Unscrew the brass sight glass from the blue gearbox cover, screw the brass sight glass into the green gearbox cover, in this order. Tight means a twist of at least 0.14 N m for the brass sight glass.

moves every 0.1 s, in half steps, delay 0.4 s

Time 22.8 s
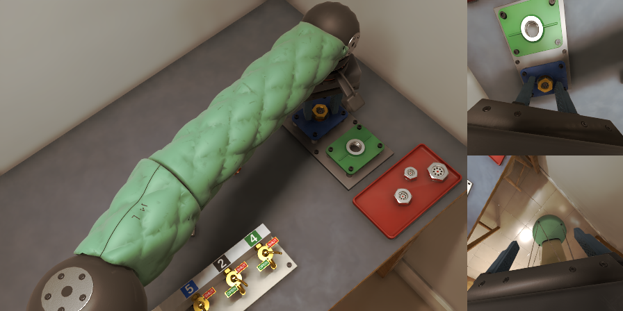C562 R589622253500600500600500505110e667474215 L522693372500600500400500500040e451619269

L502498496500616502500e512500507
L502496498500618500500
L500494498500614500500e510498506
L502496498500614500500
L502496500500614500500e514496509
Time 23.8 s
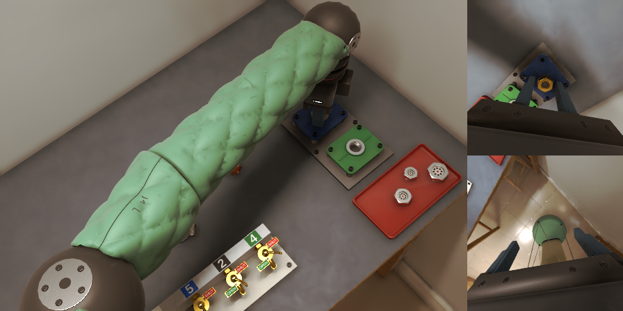C562 R589622253500600500600500505110e667475215 L522693373500600500550500586040e452616269

L502498498500526500500
L502496498502510500500
hold
L502496498500500500460
hold
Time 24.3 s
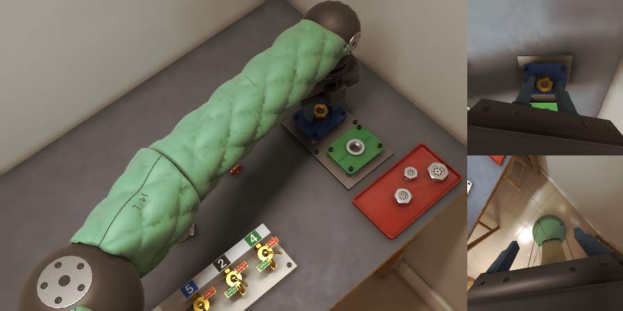C562 R589622253500600500600500505110e667475215 L522693373500600500593500538040e452615270

hold
hold
L502496498500494500500
L502496498500466500500
L502496498500432500500e512510505
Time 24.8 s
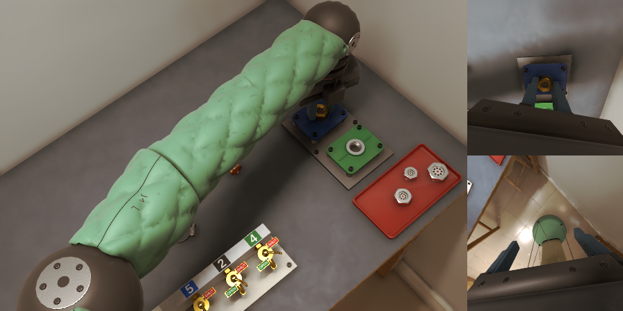C562 R589622253500600500600500505110e667475215 L522693372500600500593500537026e452615269

L502496498500406500500
L504496498500392500500e512506505
L504496498500386500500
L504496498500386500500
L504496498500384500500e514514507
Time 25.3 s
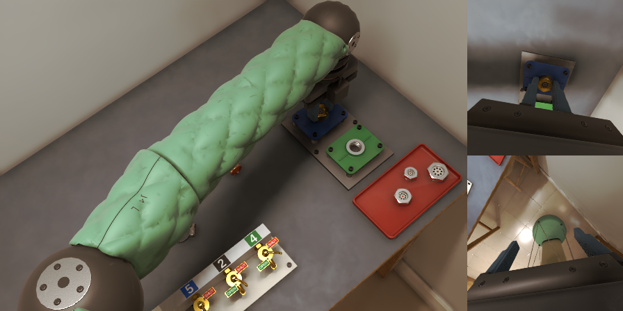C562 R589622253500600500600500505110e667474215 L522693372500600500569500572026e452616269

L502496498500386500500
L504496498500384500500
L502496498500386500500e514514507
L504496498500386500500
L504496498500386500500e514512507
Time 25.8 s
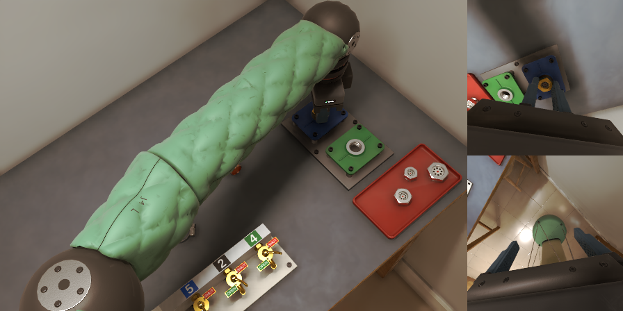C562 R589622253500600500600500505110e667475215 L522693372500600500472500596026e451617269

L504496498500386500500
L502496498500384500500e512512505
L502496498500384500500
L502496498500384500500
L504496498500382500500e512514503
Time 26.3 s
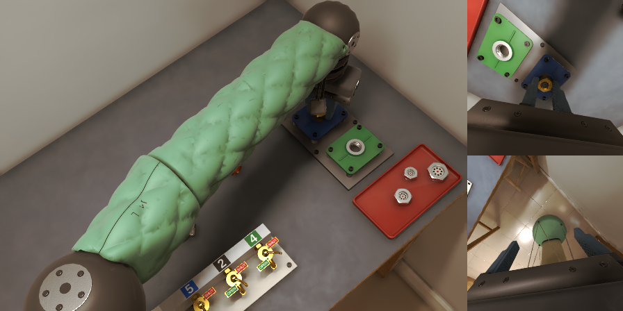C562 R589622253500600500600500505110e667475215 L522693372500600500403500524026e451619269

L504496498500386500500
L504496498500386500500
L502496498500384500500e516516509
L502496498500386500500
L502496498500390500500e514514507
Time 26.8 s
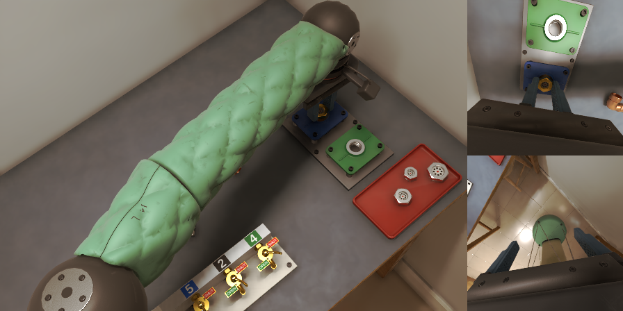C562 R589622253500600500600500505110e667474215 L522693372500600500430500428026e451621268

L502496498500406500500
L502496498500432500500
L502496498500462500500
L502496498500486500500
hold
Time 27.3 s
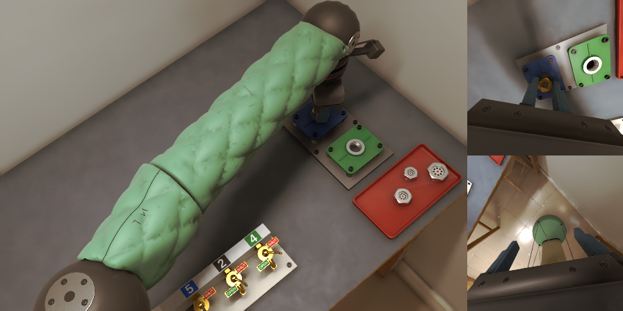C562 R589622253500600500600500505110e667475214 L522693372500600500527500404026e451623268

hold
L502496498500500500514
hold
hold
hold
L502496498500508500500
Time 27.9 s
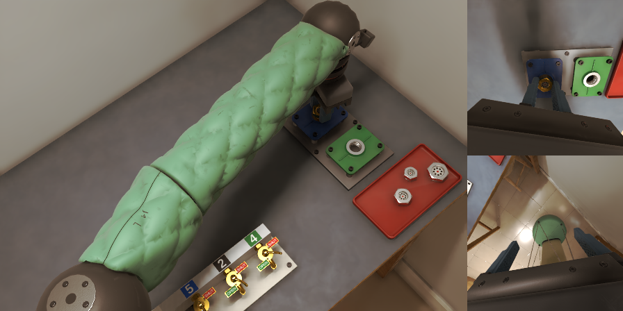C562 R589622253500600500600500505110e667475214 L522693372500600500537500407026e452624268

L502496498500540500500e512498507
L502496498500576500500
L502496498500600500500e515494511
L502498498500610502500
L502496500500614500500e512496507
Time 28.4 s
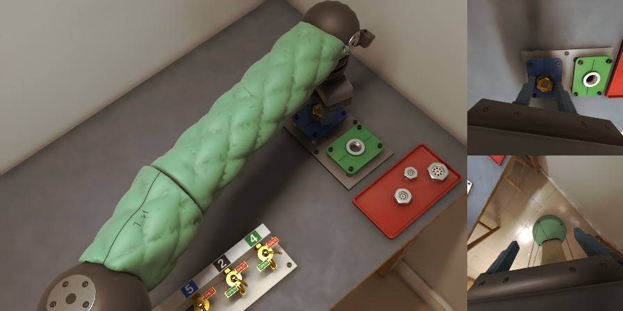C562 R589622253500600500600500505110e667475215 L522693372500600500533500406040e452624268

L502496498500616500500
L500496498500614500500e512496509
L502496498500614500500
L502496498500616500500e512498507
L502496498500616500500
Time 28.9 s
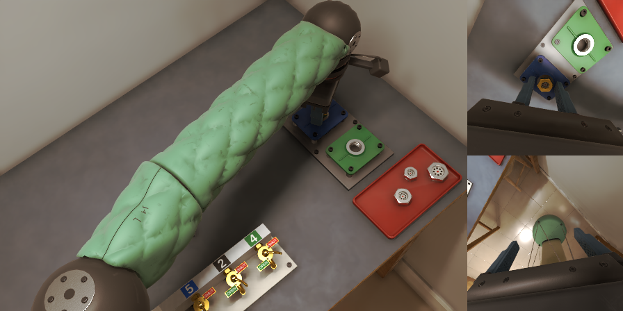C562 R589622253500600500600500505110e667475215 L522693373500600500443500418040e452621268

L502496498500614500500e512496507
L502498498500616500500
L502496498500614500500e512498507
L502496498500618500500
L502494498500616500500e512498507
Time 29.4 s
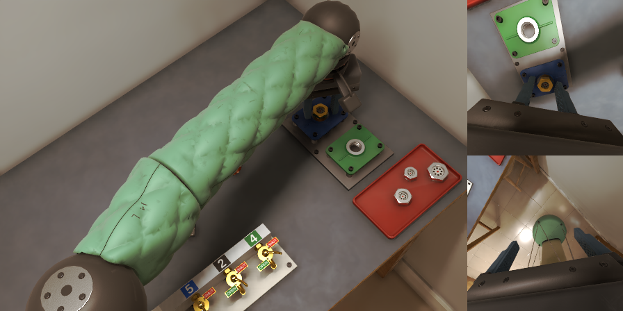C562 R589622253500600500600500505110e667474215 L522693372500600500400500508040e451619269

L502496498500616500500
L502496498502616500500e512498509
L502496498502614500500
L500496498502616502500e515498511
L502498498500616502500
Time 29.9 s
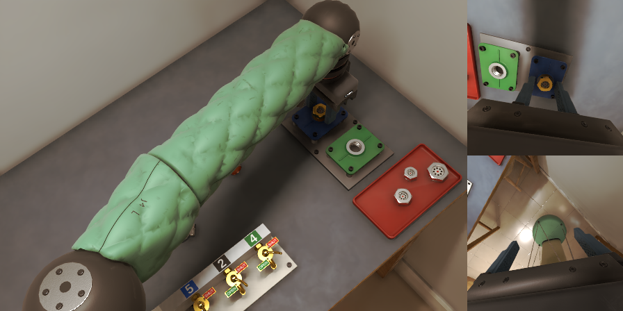C562 R589622253500600500600500505110e667475215 L522693372500600499457501590040e451617269

L502496498500616500500
L502496498500616500500e512502507
L502496498500616500500
L502496498500612500500e514498509
L502498498500600500500
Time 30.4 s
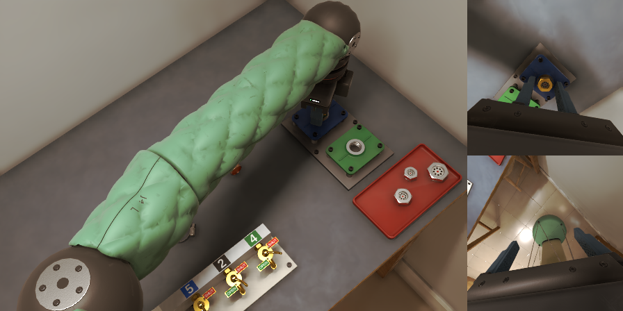C562 R589622253500600500600500505110e667475215 L522693372500600500564500577040e451616269

L502494498500582500500
L502496498500550500500
hold
hold
L502496498500500500460
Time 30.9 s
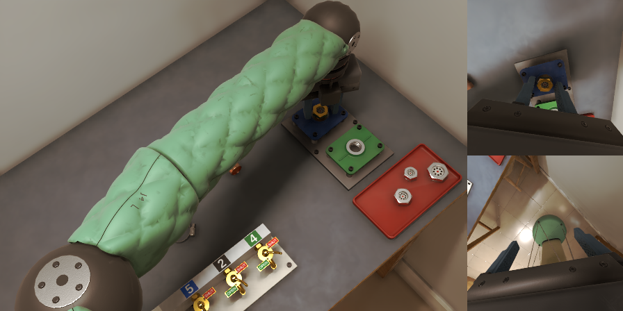C562 R589622253500600500600500505110e667474215 L522693373500600500600500501040e452614270

hold
hold
hold
hold
hold
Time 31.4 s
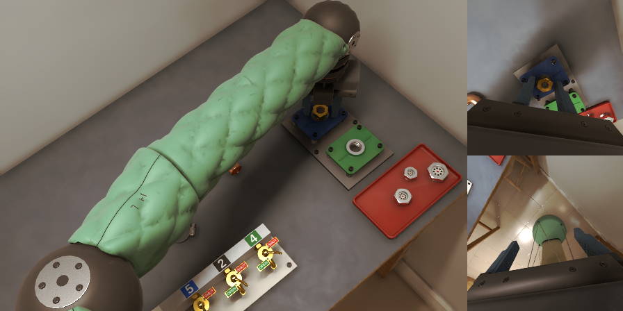C562 R589622253500600500600500505110e667474215 L522693373500600500599500486032e452615269

L502496498500494500500
L502496498500462500500e514504509
L502496498500426500500
L502496498500400500500
L502496498500390500500e512512505
L504496498500386500500
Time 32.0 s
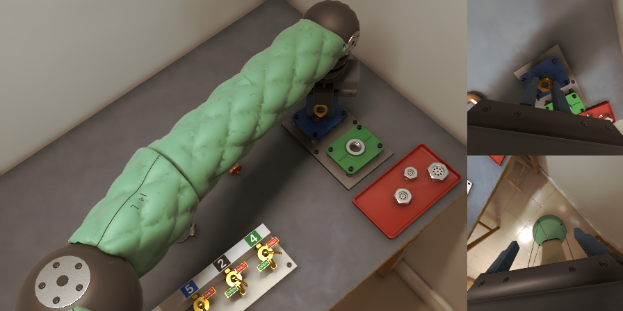C562 R589622253500600500600500505110e667474215 L522693373500600500600500496026e452614270

L504496498500384500500
L504496498500384500500e512512505
L504496498500386500500
L504496498500384500500e512510505
L504496498500384500500
